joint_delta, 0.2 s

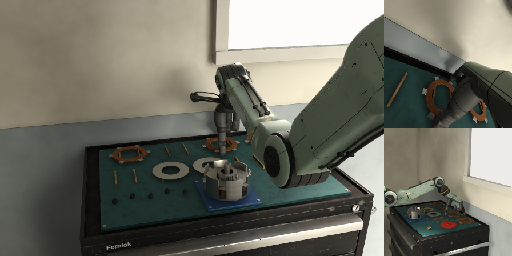R joints 7 35 73 -13 -73 21, 794 -109 19, 1 -1 -100, 89 -46 1, 81, tips 19 -12 148, 19 124 149, 7 52 90, -13 49 79. Torso joints 747. Base. Camera -142 362 476, 87 -34 -37, -37 -93 0

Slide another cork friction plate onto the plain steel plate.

R500499496499506502501t500500500i500500500m500500500r500500500 B500500500
